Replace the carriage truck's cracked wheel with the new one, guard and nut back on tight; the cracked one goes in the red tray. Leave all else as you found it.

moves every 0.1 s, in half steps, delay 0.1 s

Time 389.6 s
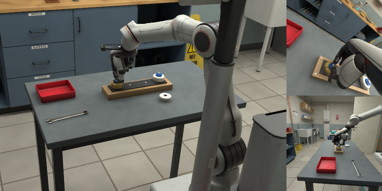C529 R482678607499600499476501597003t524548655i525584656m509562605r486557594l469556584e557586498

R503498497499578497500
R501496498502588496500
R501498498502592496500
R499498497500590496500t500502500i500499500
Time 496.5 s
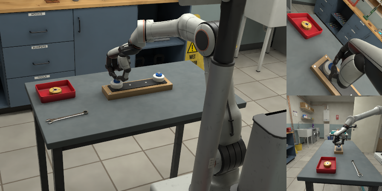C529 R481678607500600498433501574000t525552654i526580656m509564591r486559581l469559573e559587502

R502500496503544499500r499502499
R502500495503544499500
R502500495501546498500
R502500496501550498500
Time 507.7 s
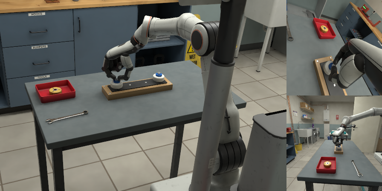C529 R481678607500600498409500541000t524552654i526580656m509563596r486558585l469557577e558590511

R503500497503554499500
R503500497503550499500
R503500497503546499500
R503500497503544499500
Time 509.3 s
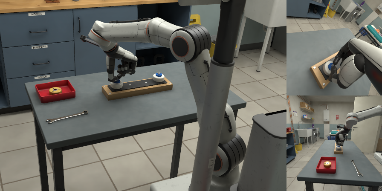C529 R482678606499600501564500577000t524552655i526580657m509563595r486558585l469557577e542593506

R501502498499580497500t501507497m500501496r500501497l501501497
R501502498498574499500t501506497l500501498
R501502498496548498500t500503499i500498499m500500501r500501500l500500501
Rt500499500i500501500m500499502r500500502
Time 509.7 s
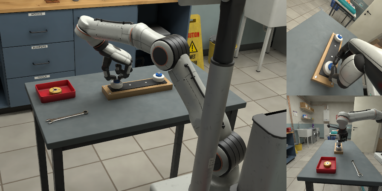C529 R481678605499600502595500530000t524552655i526580657m509564591r486560582l469559574e529606518

R504502500498478499500t500498500i500501500
R504500500497444501500t500497500i500502500m500500501
R504498500499426502500t501497500i500503500
R504498500501422503500
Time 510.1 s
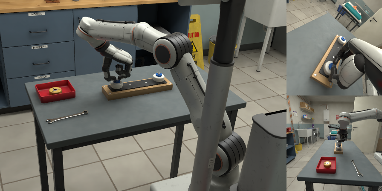C529 R482679606500600499585500552001t524549655i526581657m509563593r486559584l469558576e531604516

R503496499502418501500t500498500
R503496499502414501500
R503496499501410503500t500501500i500502500m500500502r500499502l500499502
R502496501500416504500i499502500m500499503
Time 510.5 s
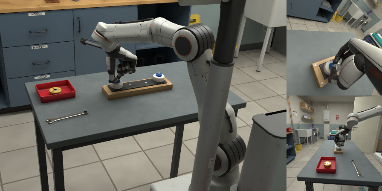C529 R482679606501600499538500593004t524547654i526583657m509563593r486559584l469558576e544592505

R504496502500422504500
R504496502501428503500m500500501
R503496499503436503500l501500500
R503498499500446504500
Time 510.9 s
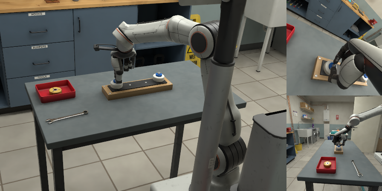C529 R482679607502600499481501598003t524549654i525585656m509562596r486558586l469557578e555587499

R502498501500452504500
R501498503500454504500
R502496501501456503500
R502496501499458502500
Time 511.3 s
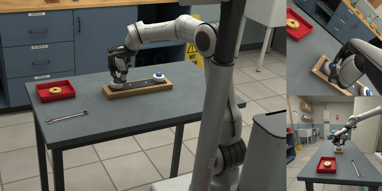C529 R482679607501600500446501584003t524549654i525585656m509562596r486558586l469557578e559586499

R502498501499456502500
R502498501498452504500i500499500m500500503r500500503l500500502
R500496500498450504500l501498504
R500498500498446504500m500500503
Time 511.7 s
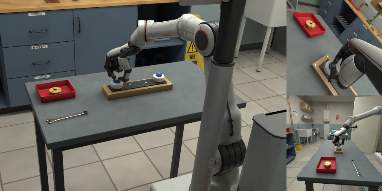C529 R481679607501600500421501561003t524549654i525585657m509562597r486558587l469557579e559587503

R500498500499442502500m500500503r500500503l500500502
R499498502497436501500m500500503l500500502
R498498499497428501500t500503500i500497500m500500506r500499505l501500503
R498498499497422503500t500505500i501495500
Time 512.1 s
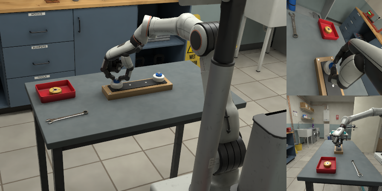C529 R481679607501600501402501519003t524549654i525585657m509562601r486558591l469556583e557591512

R498498499497420503500i501495500
R500498500496446500500t500499500i501495500
Rt500500499i500498499r500500499
R501500498497496501500t500502499i500497498m500500497r500500497l500500498
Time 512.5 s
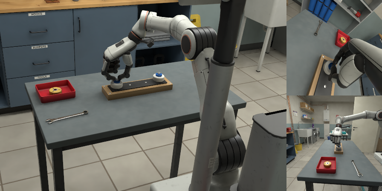C529 R480678607500600501404500474000t524551655i526580658m509562605r486557594l470556584e552600526

Rm500499495r500500496l500500496
R503498499t501504499i501497498r500500496
R503498499500504500500m500500495r500500496l501501496
R503500499500534500500r499501496
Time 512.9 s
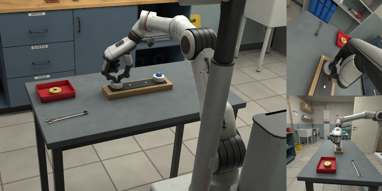C529 R480678607500600500404500473000t525552654i526580657m509561600r486557590l470556581e552601527

R505500498500568500500m500501497l500501497
R505498498500582500500
R505500498502578501500m500501498r500501498
R503500497504570500500
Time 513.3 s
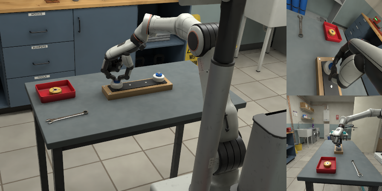C529 R481679607500600498402501521000t525552654i526581656m509562597r486558586l469557577e556594517

R503498497504562500500
R503498497504558500500
R503500497503552499500
R503500497503548499500
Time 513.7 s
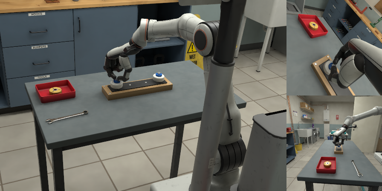C529 R481679607500600499422501563000t525552654i526581656m509563595r486559585l469557577e559588505

R502500496503544499500
R502500496503544499500
R502500496503544499500
R502500496501546498500
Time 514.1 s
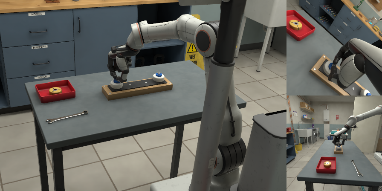C529 R482679607499600499449501586000t525552654i527580656m509563595r486559585l469557577e559586500

R502500496501548498500
R502500496501552498500
R502500496501560498500
R502500496501570498500
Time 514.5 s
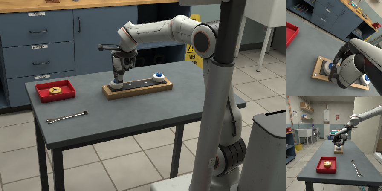C529 R482679607499600499484501599000t525552654i526581656m509563595r486559585l469557577e557586498

R502500496502582496500
R500500496502586496500
R500500496500588496500
R499500497499586497500
